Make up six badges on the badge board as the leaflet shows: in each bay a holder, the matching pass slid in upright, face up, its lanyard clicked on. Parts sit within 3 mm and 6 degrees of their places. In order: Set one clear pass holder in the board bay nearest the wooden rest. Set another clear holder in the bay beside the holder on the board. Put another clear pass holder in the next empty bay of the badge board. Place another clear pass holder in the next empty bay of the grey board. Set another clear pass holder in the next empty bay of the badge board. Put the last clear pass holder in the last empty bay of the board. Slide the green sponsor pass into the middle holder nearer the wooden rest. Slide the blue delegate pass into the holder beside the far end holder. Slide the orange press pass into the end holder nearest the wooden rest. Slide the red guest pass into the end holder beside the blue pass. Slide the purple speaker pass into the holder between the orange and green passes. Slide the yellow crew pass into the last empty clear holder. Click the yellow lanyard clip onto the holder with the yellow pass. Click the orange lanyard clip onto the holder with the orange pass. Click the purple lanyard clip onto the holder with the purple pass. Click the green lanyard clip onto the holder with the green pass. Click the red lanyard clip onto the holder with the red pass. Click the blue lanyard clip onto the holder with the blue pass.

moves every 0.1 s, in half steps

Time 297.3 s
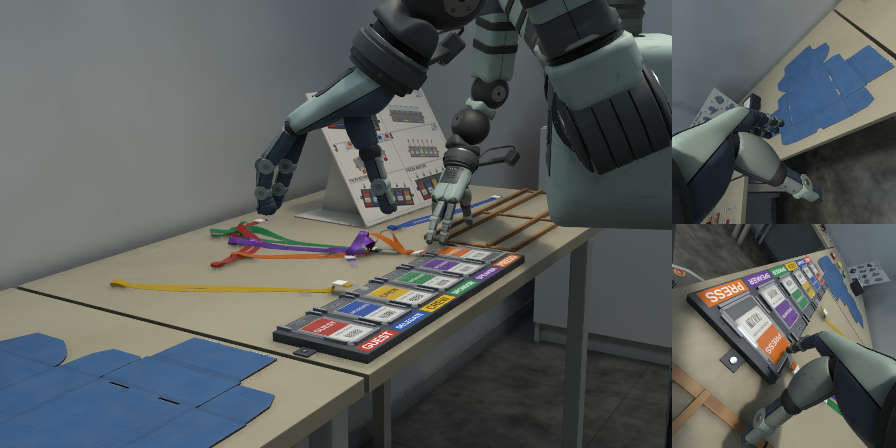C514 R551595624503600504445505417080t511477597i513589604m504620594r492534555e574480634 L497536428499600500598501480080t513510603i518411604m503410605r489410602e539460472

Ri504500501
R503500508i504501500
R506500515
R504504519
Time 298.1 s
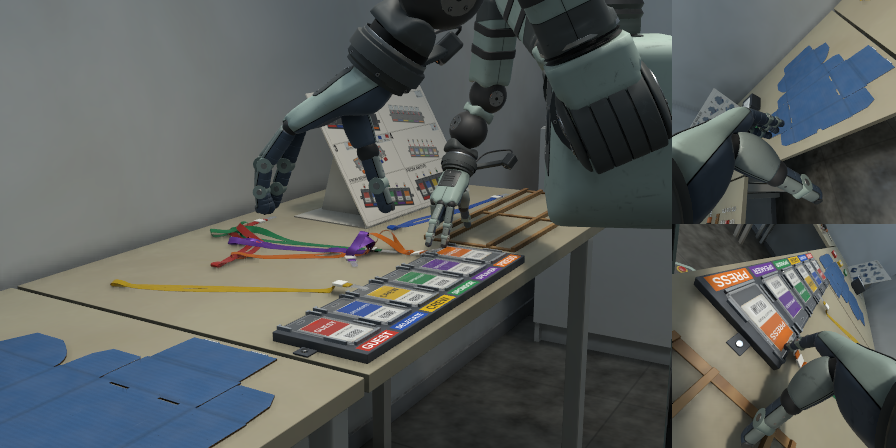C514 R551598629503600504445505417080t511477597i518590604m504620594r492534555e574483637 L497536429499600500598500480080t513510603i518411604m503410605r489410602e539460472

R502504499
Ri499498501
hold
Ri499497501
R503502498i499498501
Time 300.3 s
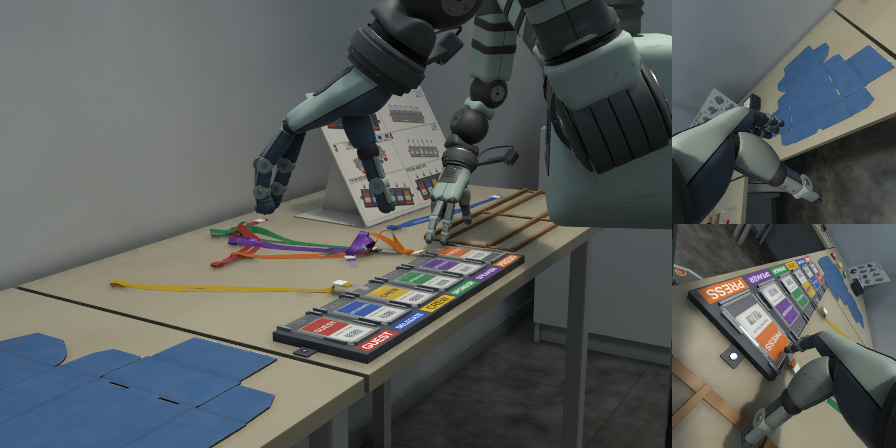C514 R551595625503600504445505417080t511477597i515587605m504620594r492534555e574480634 L497536429499600500598500480080t513510603i518411604m503410605r489410602e539460472

R495504521
R494506519
R495506514
R498504507
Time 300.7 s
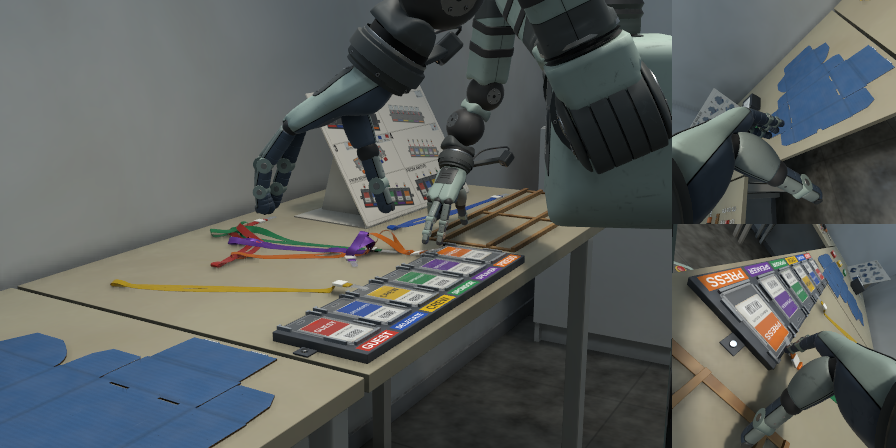C514 R550597629503600504445505417080t511477597i515587605m504620594r492534555e574482636 L497536429499600500598500480080t513510603i518411604m503410605r489410602e539460472

hold
hold
R504504495
R504510489
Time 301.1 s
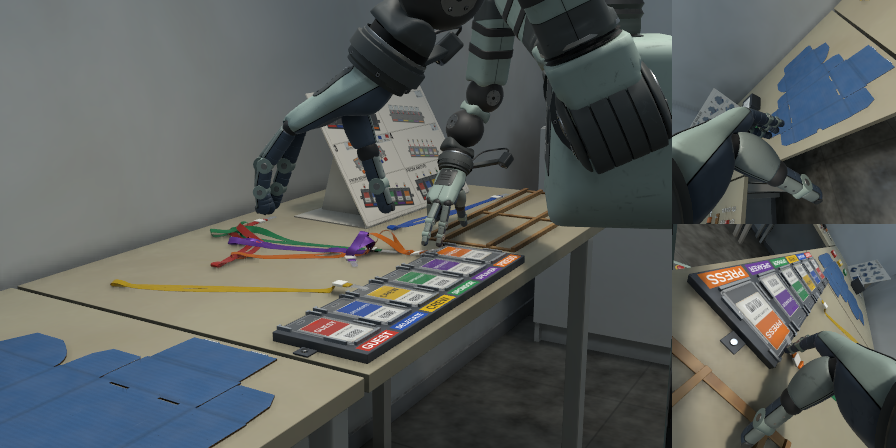C514 R550598629503600504445505417080t511477597i515587605m504620594r492534555e573482636 L497536429499600500598500480080t513510603i518411604m503410605r489410602e539460472

hold
R502502496
Ri501500500
hold
R503502498
R508502494
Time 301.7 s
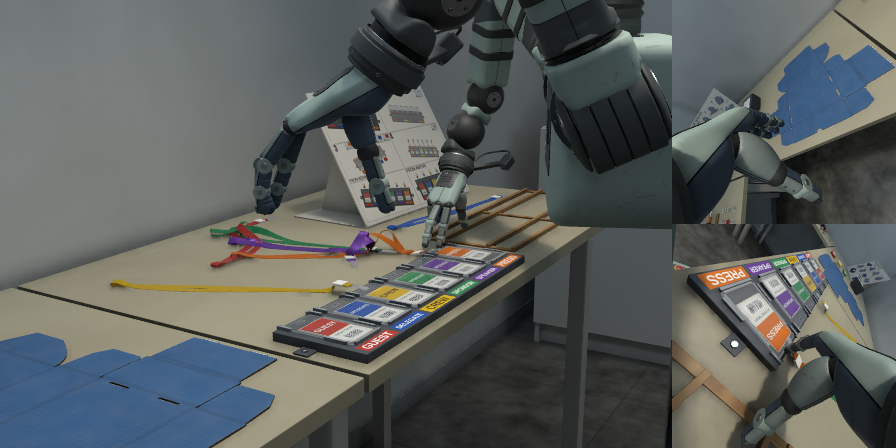C514 R550598628503600504445505417080t511477597i514586605m504620594r492534555e573483637 L497536429499600500598500480080t513510603i518411604m503410605r489410602e539460472

R513502490
R517502490
R516502491
R510502493
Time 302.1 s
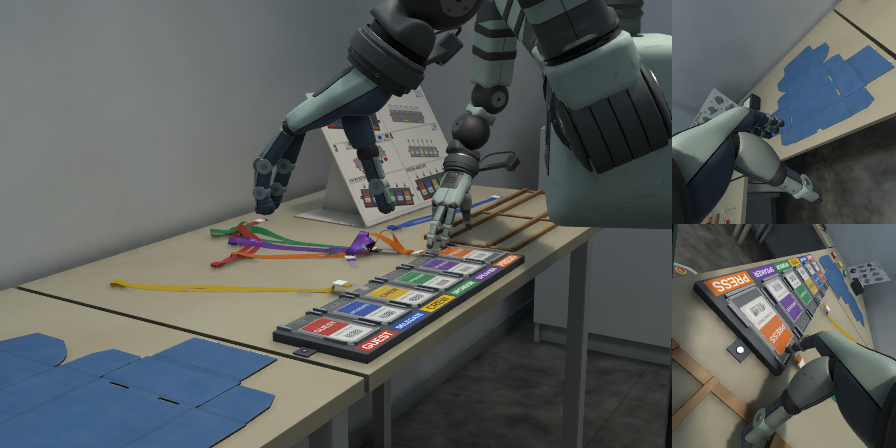C514 R552598626502600504445505417080t511477597i513587604m504620594r492534555e574483637 L497536429500600500598500480080t513510603i518411604m503410605r489410602e539460472

Ri502499501
hold
hold
R510502493
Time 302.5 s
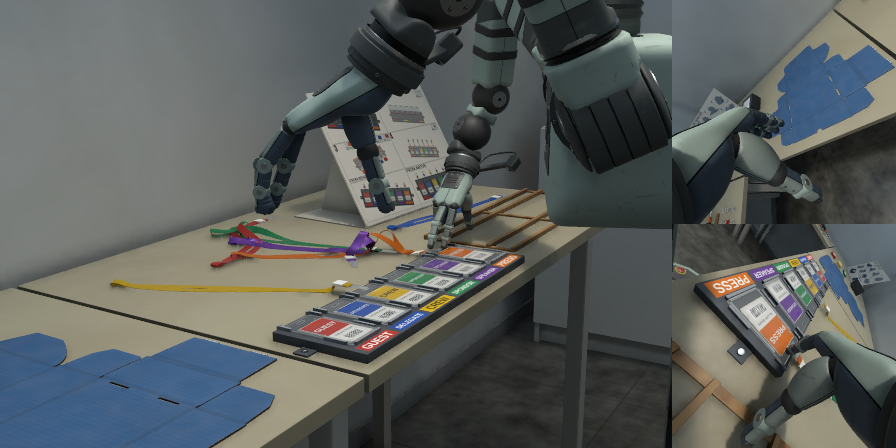C514 R552598626502600504444505417080t511477597i512587605m504620594r492534555e574483637 L497536429500600500598500480080t513510603i518411604m503410605r489410602e539460472

R512502489i502500500
R510502487
R508504487
R508504487
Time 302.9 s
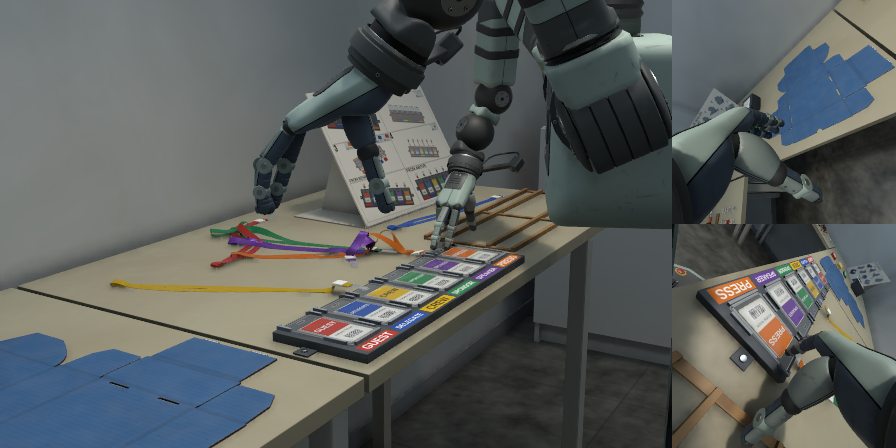C514 R553598624502600504444504417080t511477597i511584605m504620594r492534555e574482636 L497536429499600500598500480080t513510603i518411604m503410605r489410602e539460472

R509504488
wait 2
Ri502502500
hold
R505504496
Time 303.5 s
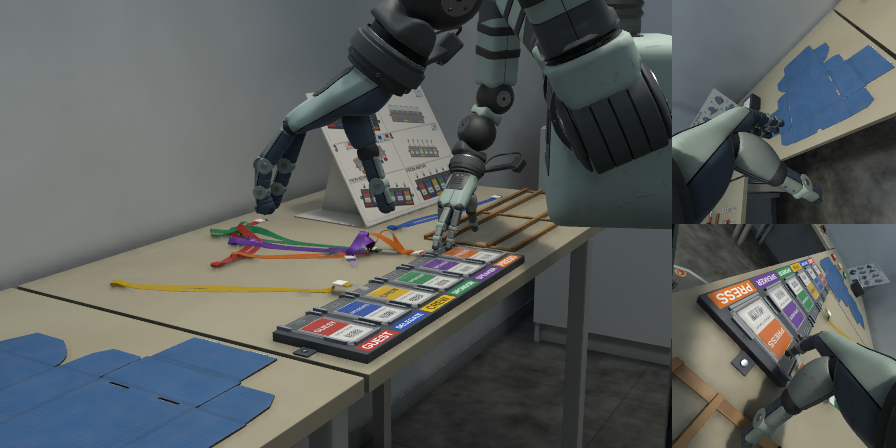C514 R554598623502600504444504417080t511477597i511584605m504620594r492534555e574482636 L497536429499600500598500480080t513510603i518411604m503410605r489410602e539460472

R504504492
R504504489i502501500
Ri501501500
hold
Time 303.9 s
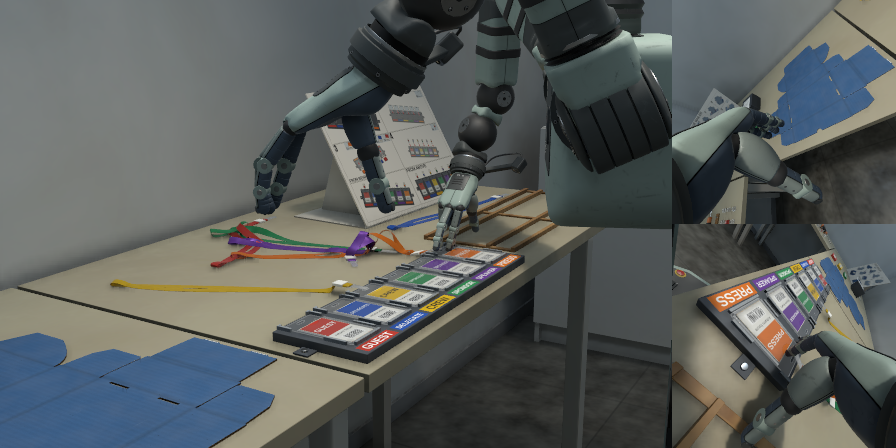C514 R554598622502600504444504417080t511477597i510584605m504620594r492534555e574482636 L497536429499600500598500480080t513510603i518411604m503410605r489410602e539460472

R500500507
R495494516
R492482516e507486492
R494474509
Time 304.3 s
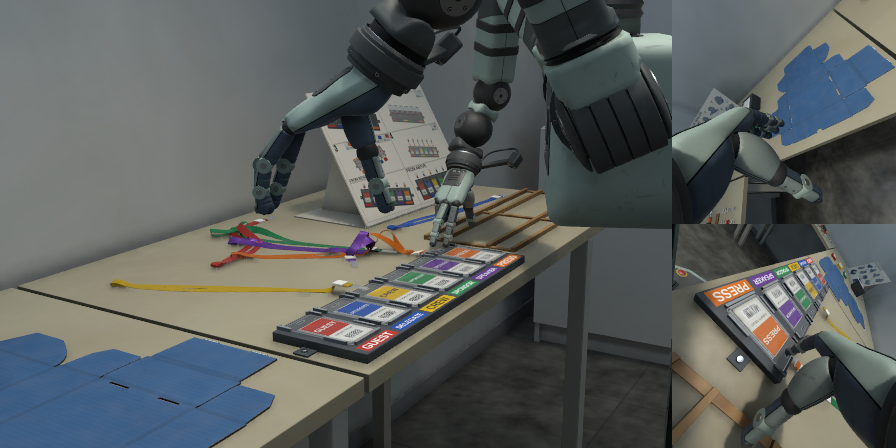C514 R553596625503600504445505417080t511477597i512586605m504620594r492534555e574481635 L497536429500600500598500480080t513510603i518411604m503410605r489410602e539460472

R500480503
hold
hold
hold
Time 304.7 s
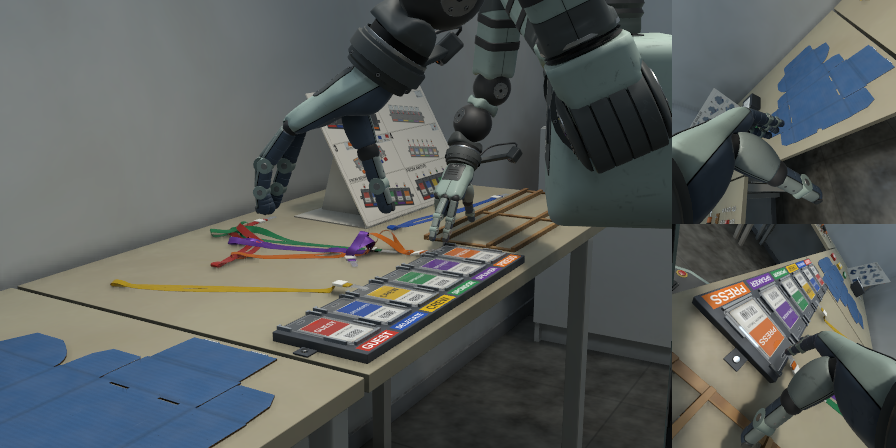C514 R553594625503600504445505417080t511477597i512586605m504620594r492534555e575479634 L497536429499600500598500480080t513510603i518411604m503410605r489410602e539460472

R500486500
R497472500
R476462501500506500500
R451462501502514499500e478478467
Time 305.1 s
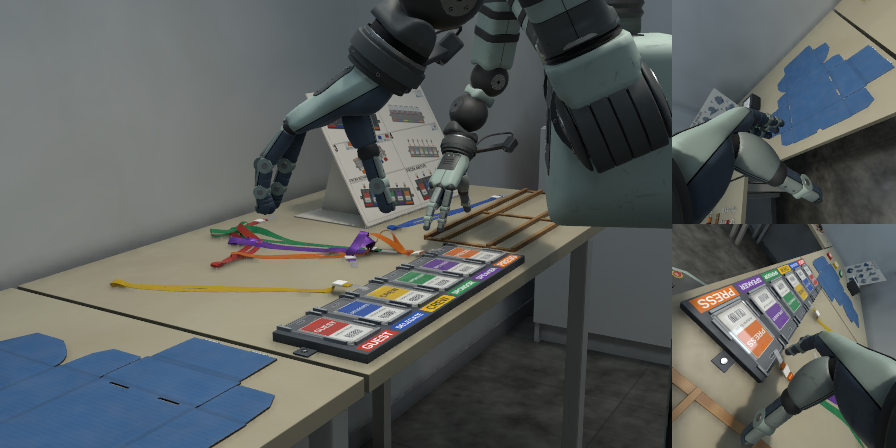C514 R549588625503600504442505419080t511477597i512586605m504620594r492534555e576475631 L497536429499600500598500480080t513510603i518411604m503410605r489410602e539460472

R425468503502522499500e469486471
R412480503500530500500e474496485
R409488505500536500500e481502494
R415494506500536500500
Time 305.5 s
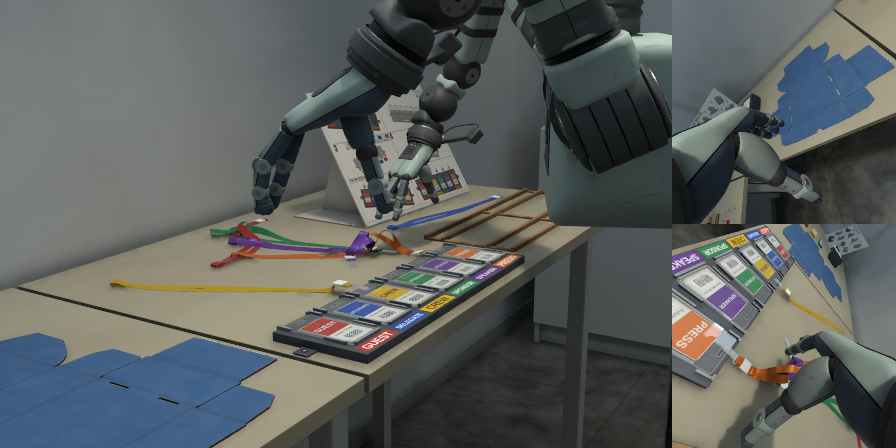C514 R531584626505600504426507433080t511477597i512586605m504620594r492534555e570473627 L497536429500600500598500480080t513510603i518411604m503410605r489410602e539460472

R419496505502536499500
R421498504502536499500
R420500502501536502500
R418500503501536502500
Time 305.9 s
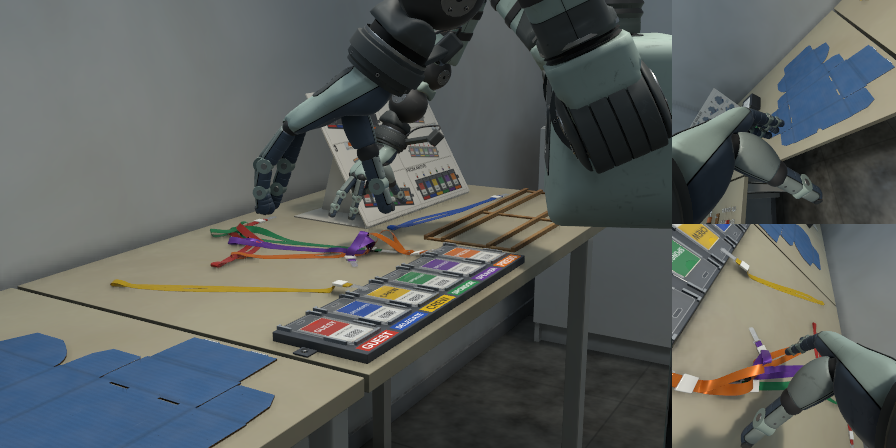C514 R513584627507600503411507455080t511477597i512586605m504620594r492534555e564475625 L497536429500600500598500480080t513510603i518411604m503410605r489410602e539460472

R419498505502536499500
R419498505502536499500
R420500502500536500500
R420500502501536502500
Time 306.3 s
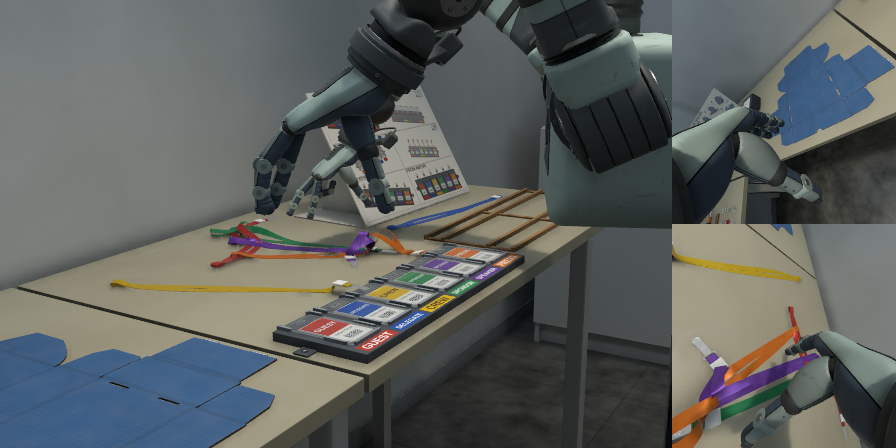C514 R496584628508600501402508480080t511477597i512586605m504620594r492534555e555478621 L497536429499600500598500480080t513510603i518411604m503410605r489410602e539460472

R418504503503536500500
R416508505502534499500
R416522505500534500500
R422534506500532500500
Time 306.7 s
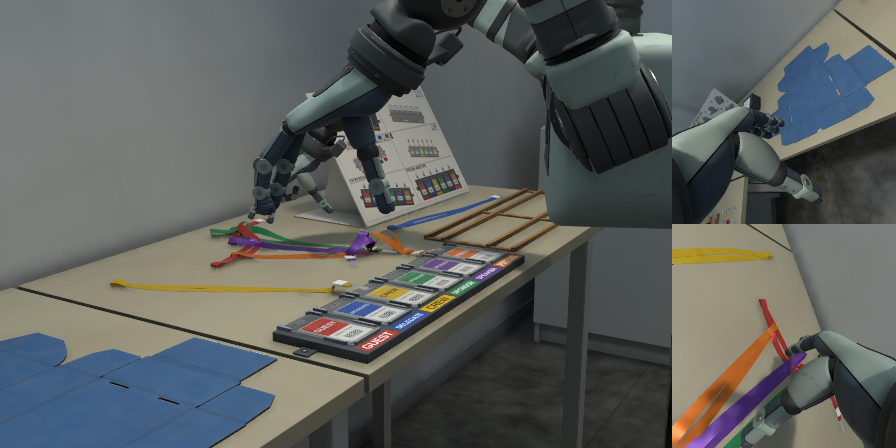C514 R478588628509600499401509505080t511477597i512586605m504620594r492534555e545484615 L497536429499600500598500480080t513510603i518411604m503410605r489410602e539459472

R444544504503522500500
R468542501
R488526501501502502500
hold
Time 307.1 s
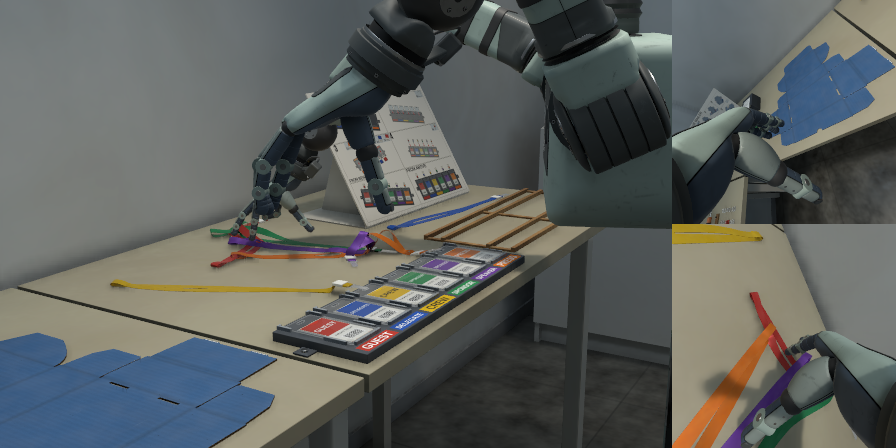C514 R471595629509600499401509512080t511477597i512586605m504620594r492534555e537493613 L497536429500600500598500480080t513510603i518411604m503410605r489410602e539459472

hold
hold
R499512498
R496526495
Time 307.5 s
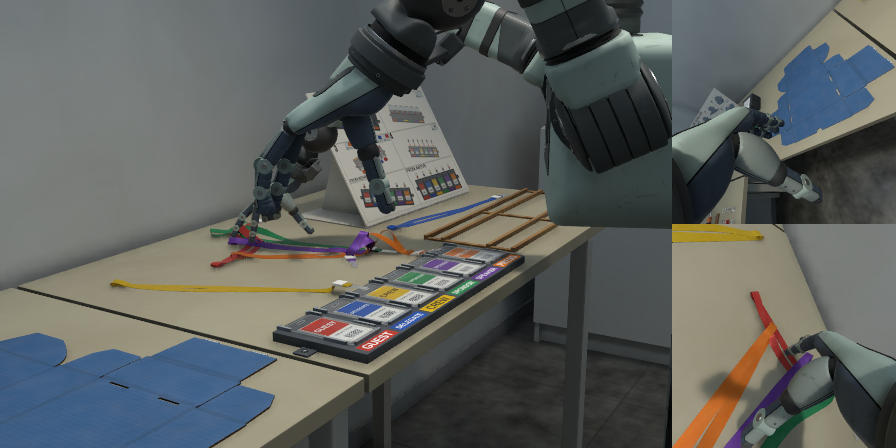C514 R471597628509600499401509512080t511477597i512586605m504620594r492534555e537493614 L497536429499600500598500480080t513510603i518411604m503410605r489410602e539459472

R498528497
R500518500
R502512499
R502508499
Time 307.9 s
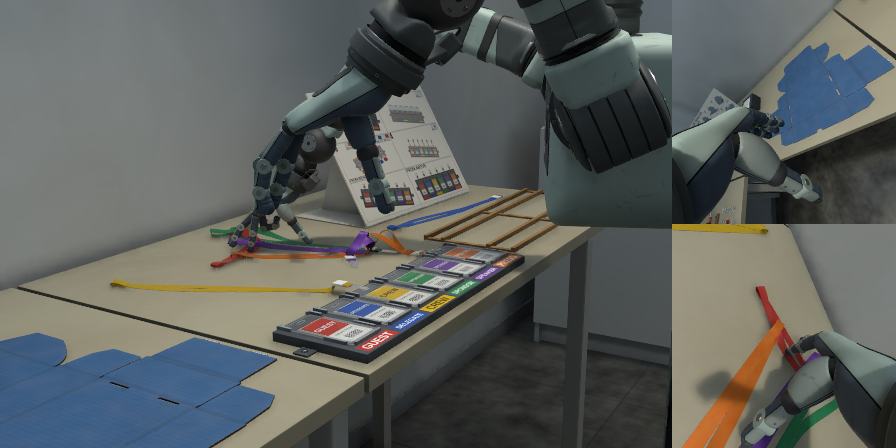C514 R470600628509600499401509512080t511477597i511586605m504620594r492534555e535497614 L497536429500600500598500480080t513510603i518411604m503410605r489410602e539459472

R503506500
R503506500
hold
R503506500499500498500
hold
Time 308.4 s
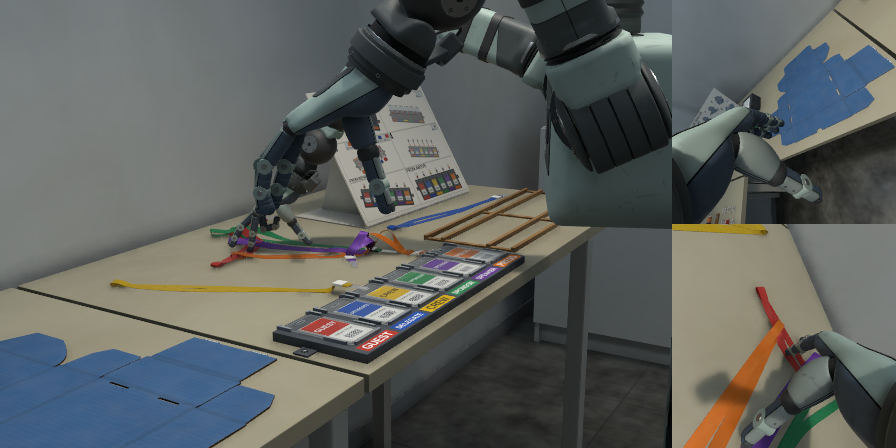C514 R470601628508600499401508512080t511477597i511586605m504620594r492534555e535497614 L497536429499600500598500480080t513510603i518411604m503410605r489410602e539460472

R496504501
R488504501
R482506503
R478504504
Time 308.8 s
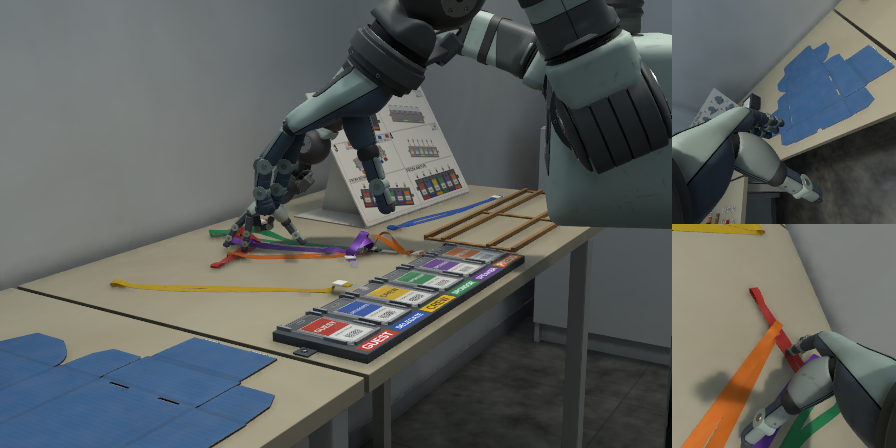C514 R466601629508600499401508512080t511477597i511586605m504620594r492534555e534499614 L497536429499600500598500480080t513510603i518411604m503410605r489410602e539460472

R474506505
R472506503
R474506505
R475506503
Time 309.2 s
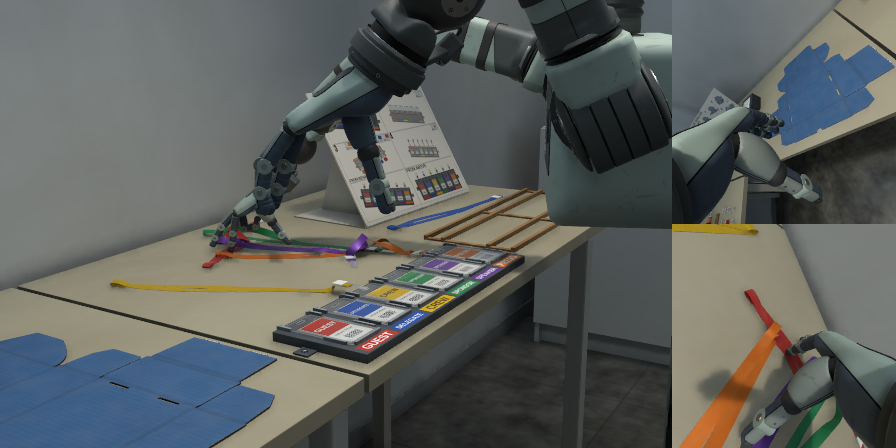C514 R460601629508600499401508512080t511477597i511586605m504620594r492534555e532503613 L497536429499600500598500480080t513510603i518411604m503410605r489410602e539460472

R478506504
R482506503
hold
R500506500
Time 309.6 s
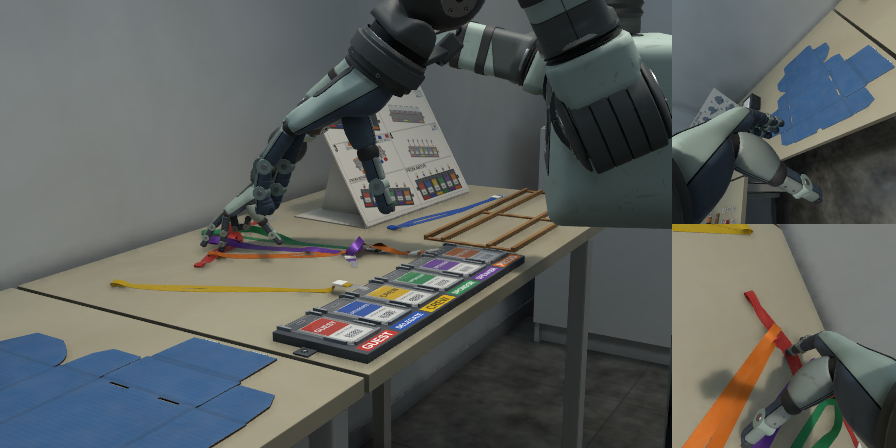C514 R456601630508600499401508512080t511477597i511586605m504620594r492534555e530506612 L497536429499600500598500480080t513510603i518411604m503410605r489410602e539460472

hold
hold
R504498502
R504488502
R503468500
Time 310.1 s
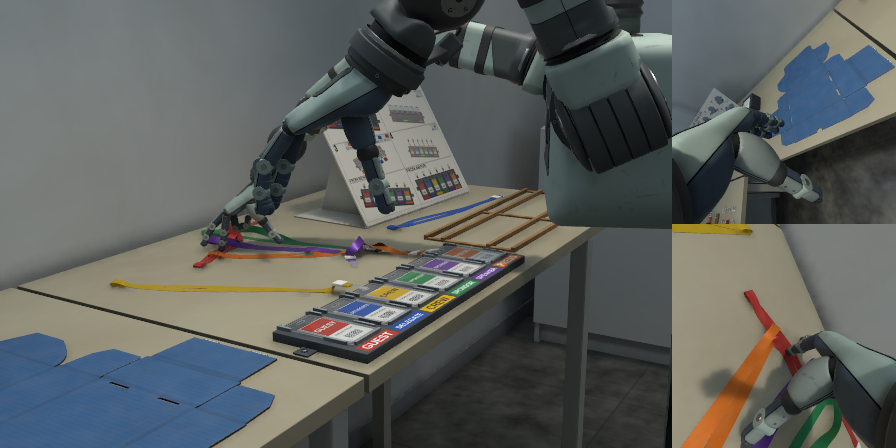C514 R457600630508600499401508512080t511477597i512586605m504620594r492534555e531506612 L497536429500600500598500480080t513510603i518411604m503410605r489410602e539460472

R504452499
R504462499
hold
hold
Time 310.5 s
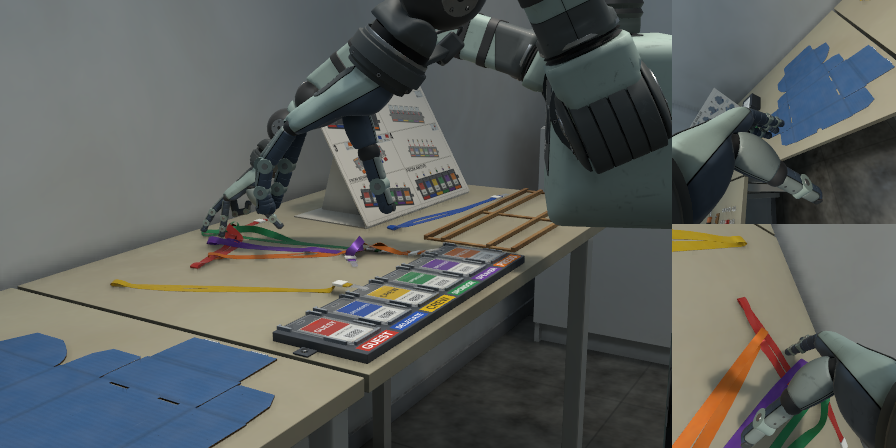C514 R457593630509600499401509512080t511477597i512586605m504620594r492534555e532501612 L497536429499600500598501480080t513510603i518411604m503410605r489410602e539459472

R500500500
hold
Rt500501501m500493504
Rt501505503i501501500m499466511
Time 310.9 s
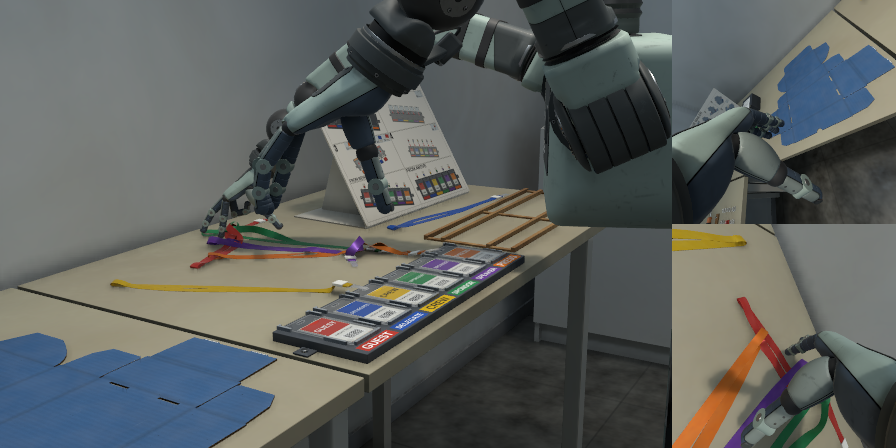C514 R457593630509600499401509512080t511477598i512586605m504619595r492534555e532501612 L497536429500600500598500480080t513510603i518411604m503410605r489410602e539459472

Rt501509504i501503499m500429496
Rt501509504m502428470
Ri500503499m503452458
hold
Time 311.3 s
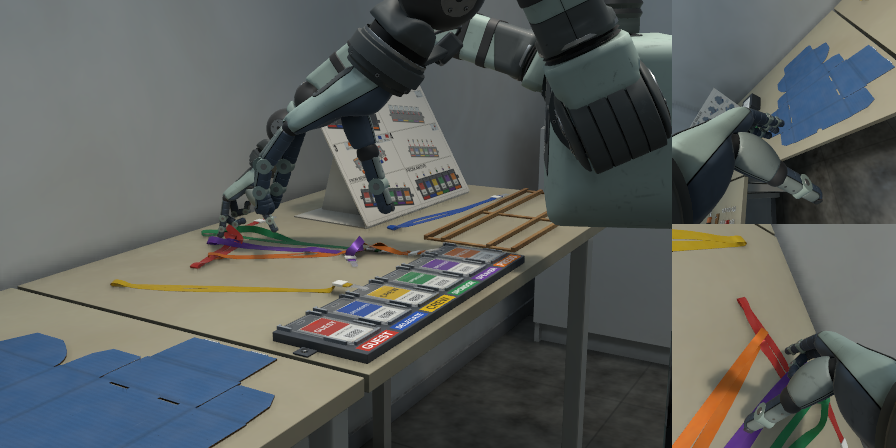C514 R457593630509600499401509512063t513487602i513587605m505540575r492534555e532501612 L497536429500600500598500480080t513510603i518411604m503410605r489410602e539459472

hold
hold
R523498498498492501500t500502501i500498501
R548498494500482503500t500505501i500495501
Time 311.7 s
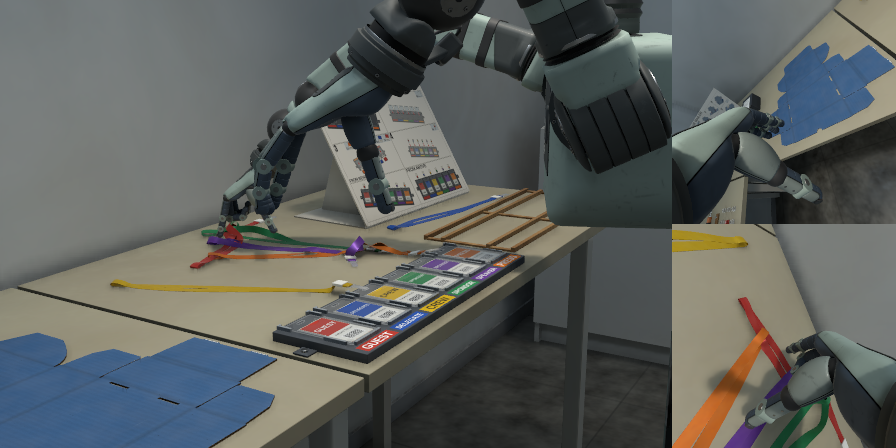C514 R458594629509600499401509510061t513489603i513589604m505537563r492534555e533500612 L497536429500600500598500480080t513510603i518411604m503410605r489410602e539459472

R570496490500472503500t500508501i500491500
R584496490498468501500t500510497i500490495
R589498489497466502500t500511491i500490490
R590500488498464504500t500511488i500491488
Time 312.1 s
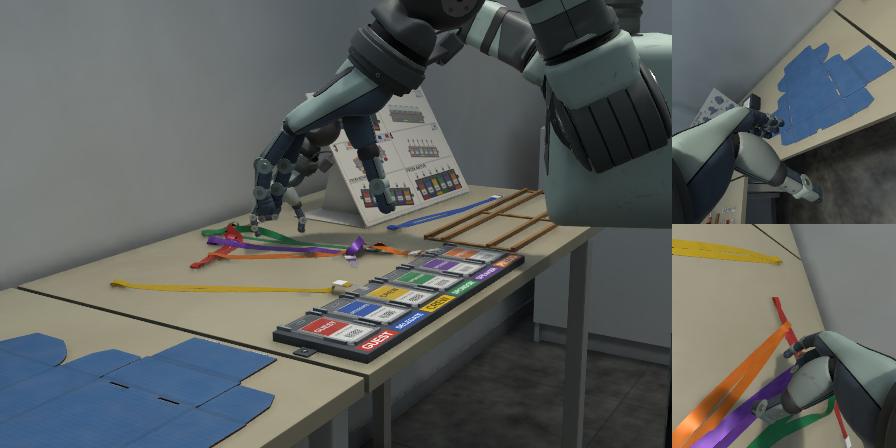C514 R474593627507600500401507488042t513501602i513575600m505537563r492534555e540492617 L497536429499600500598500480080t513510603i518411604m503410605r489410602e539459472

R589498489498464504500t500510489i500491491
R589498489498464501500t500510493i501490495
R590498488498464501500t500510497i501490499
R590498488498464501500t501508499i501495500
